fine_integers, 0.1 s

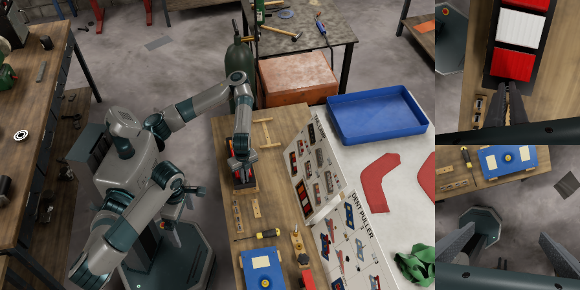R 417 -299 446, 0 0 -100, 0 -100 0, 128. L 489 173 77, 0 -1 -100, 75 66 0, 7. Base. Camera 805 -856 1541, -25 62 -75, 96 26 -11
41656,-29946,44605,31412,6,-31,12800,48881,17304,7742,12873,28640,-79,717,0,0,0

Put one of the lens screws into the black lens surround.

41660,-29928,44604,31409,5,-58,12800,48927,17354,7765,12734,28663,36,2217,-4,6,-3
